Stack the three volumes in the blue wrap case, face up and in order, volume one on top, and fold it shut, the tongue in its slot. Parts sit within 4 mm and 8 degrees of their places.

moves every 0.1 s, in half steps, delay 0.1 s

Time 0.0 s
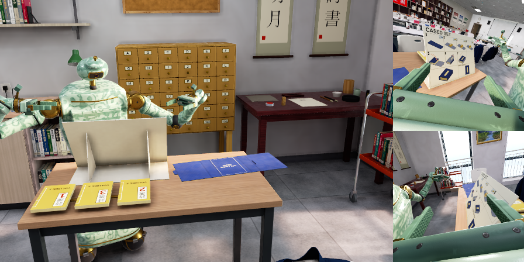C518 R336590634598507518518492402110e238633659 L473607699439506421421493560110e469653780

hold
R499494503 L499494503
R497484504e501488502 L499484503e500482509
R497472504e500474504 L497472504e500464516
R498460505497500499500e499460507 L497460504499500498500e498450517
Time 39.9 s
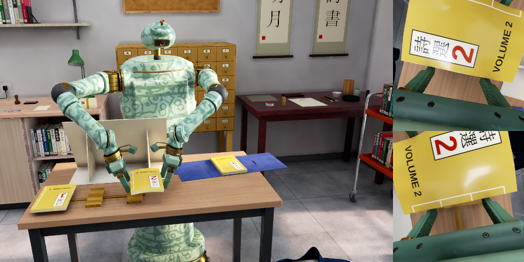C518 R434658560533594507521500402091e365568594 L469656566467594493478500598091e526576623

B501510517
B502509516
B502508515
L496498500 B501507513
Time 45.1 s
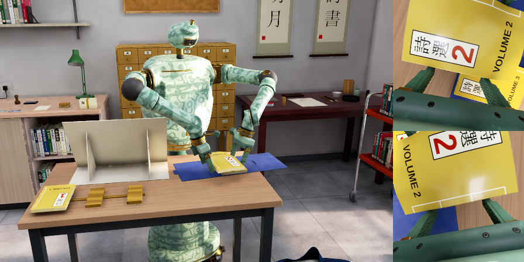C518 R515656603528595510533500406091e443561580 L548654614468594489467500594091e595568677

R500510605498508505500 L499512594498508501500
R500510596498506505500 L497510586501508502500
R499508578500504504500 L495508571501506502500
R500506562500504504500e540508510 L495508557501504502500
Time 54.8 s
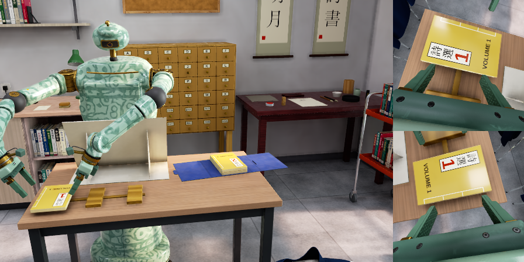C518 R339654546547588507516500401091e305579609 L379654553447584492484499599091e459573594

R502538520496502518500 L496528509503502471500
R503536514497502515500 L497528506501500477500
R502536508 L499530503501500486500
R504532503500500504500 L498530501501500493500e481532506
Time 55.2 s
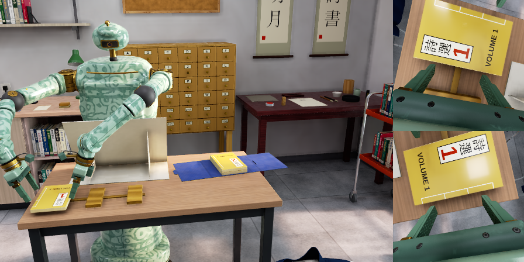C518 R339663550535594505514500401091e303579610 L378661554464593495485500599091e446573596

R505528502 L496528502e491532505
R505522502 L496522502
R505514502 L496516500
R505510502 L493510499
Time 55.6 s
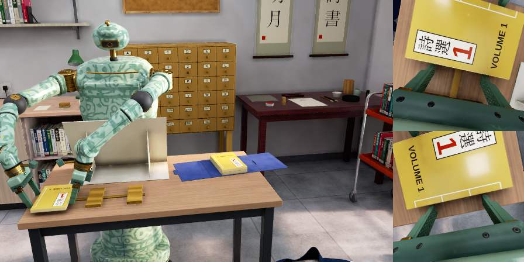C518 R340668550534594505515500401091e306583609 L378666554466594495485500599091e444579597

R508504502 L491504500
R508500502 L493500499
R508496502 L493498499
R508492502 L493492499
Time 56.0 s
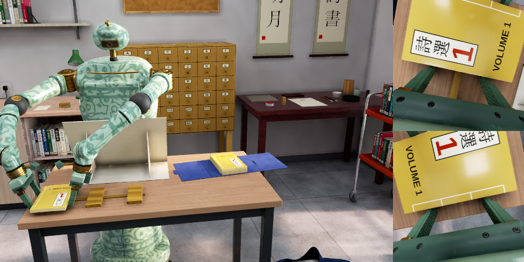C518 R341669550534594505515500401091e306583609 L376668554466594495485500599091e443580598

R508480502 L494478501
R506466503 L494464501
R506454503 L496454502
R506450503 L496450502
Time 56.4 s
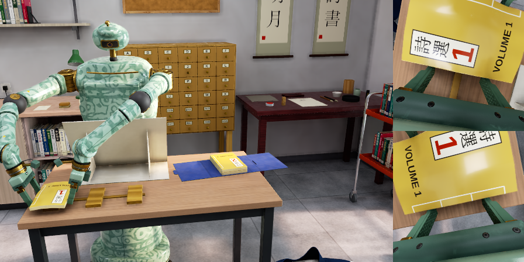C518 R341666550533594505514500401091e305581610 L376664554467594495485500599091e443577597

R506460503 L496458500
R506472503 L496472500
R505484502 L496484500
hold
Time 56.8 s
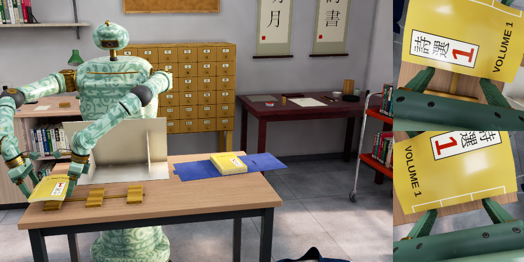C518 R341658550533594505514500401091e302575610 L376656554467594495485500599091e445571596

hold
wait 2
B500502502
B500503505
B501505508
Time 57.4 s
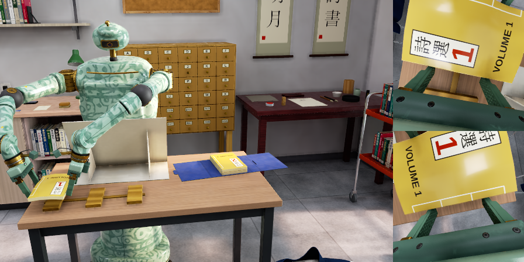C518 R342658550534594505515500401091e303575609 L377656554467594495485500599091e446571596

R506498503 B501506511
B501508513
B501509514
B501510515
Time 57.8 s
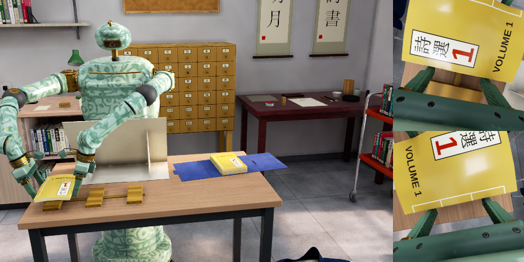C518 R349658548533594506518500402091e309575605 L384656553467594494482500598091e453571597

B501510516
B501510516
B501510516
B501510516
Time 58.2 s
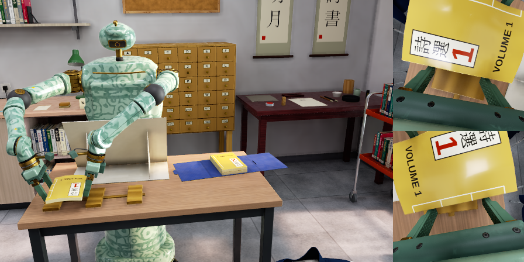C518 R360658545533594508522500403091e317575601 L395656551467594492477500597091e461571599

B501510515
B501509513
B501507512
B501505510
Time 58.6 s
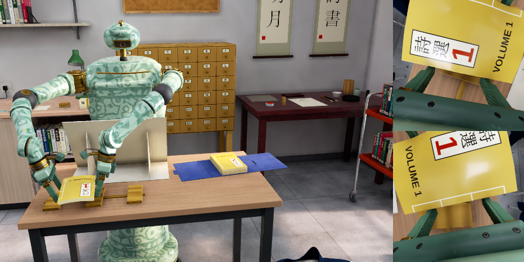C518 R369658543533594509526500403091e323575598 L404656551468594491473500596091e467571601

B501504507
B500503504
hold
B500501502
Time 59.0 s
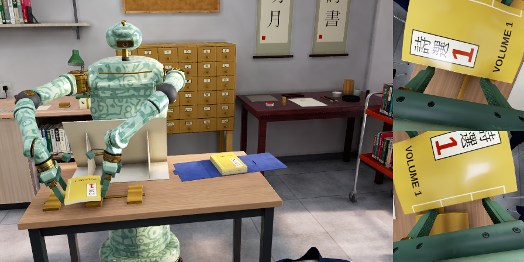C518 R374658542532594510528500404091e327575595 L409656550468594490471500596091e471571602

B501503504
B501504507
B501506509
B500507511
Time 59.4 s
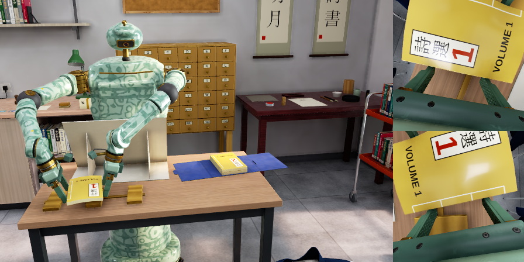C518 R377658541532594510529500404091e329575594 L411656550468594490470500595091e473571602

B501509513
B501510515
B501510516
B501510517
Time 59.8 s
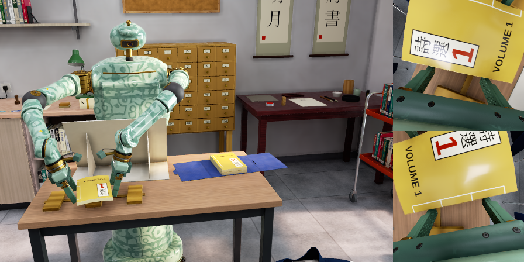C518 R387658540532594511533500406091e339575590 L421656550468594489466500594091e482571606

B501510517
B501510516
B501510515
B501509514
